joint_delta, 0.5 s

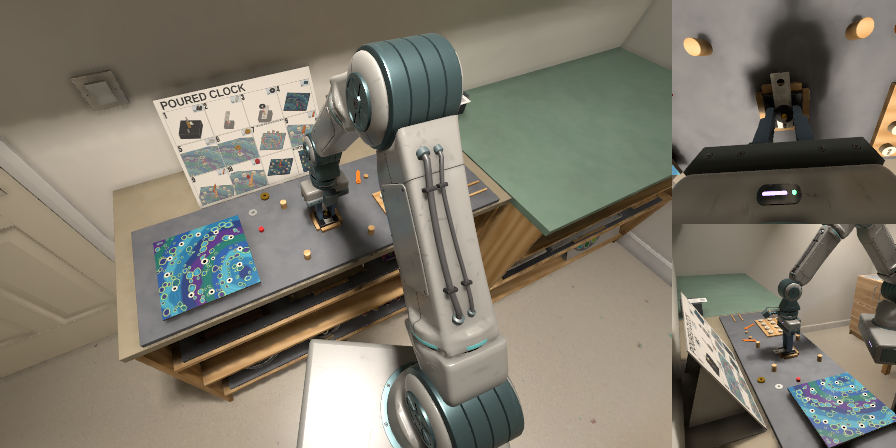R joints -25 37 1 105 -1 38 -2, 514 221 47, 0 0 -100, 48 -88 0, 25. Torso joints 544. Base. Camera -3 156 697, 59 4 -80, 7 -100 0

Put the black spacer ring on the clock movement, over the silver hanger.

R500501500500500500500514 B500500500
